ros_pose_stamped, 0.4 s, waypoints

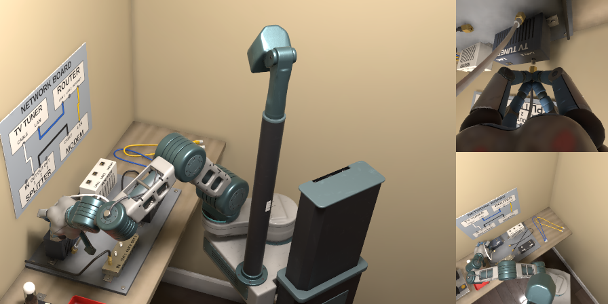R 291 577 142, 75 11 -65, 30 82 49, 8, tips 0 -14 157, 14 0 158, 0 14 156, -13 0 156. Base. Camera -910 912 1312, 64 -47 -61, -55 -83 7
pose: {position: {x: 0.2908, y: 0.5770, z: 0.1422}, orientation: {x: 0.249, y: 0.873, z: 0.170, w: 0.383}}
gripper: {position: 0.0085}
thumb: {thumb_x: 0.0000, thumb_y: -0.0138, thumb_z: 0.1573}
index: {index_x: 0.0139, index_y: 0.0000, index_z: 0.1579}
middle: {middle_x: 0.0000, middle_y: 0.0136, middle_z: 0.1559}
ring: {ring_x: -0.0131, ring_y: 0.0000, ring_z: 0.1557}
base: {forward: 0.0000, left: 0.0000, turn_left: 0.000}

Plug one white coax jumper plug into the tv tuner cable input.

pose: {position: {x: 0.2908, y: 0.5764, z: 0.1423}, orientation: {x: 0.249, y: 0.874, z: 0.170, w: 0.382}}
gripper: {position: 0.0000}
index: {index_x: 0.0137, index_y: 0.0000, index_z: 0.1573}
middle: {middle_x: 0.0000, middle_y: 0.0036, middle_z: 0.1509}
ring: {ring_x: -0.0039, ring_y: 0.0000, ring_z: 0.1512}
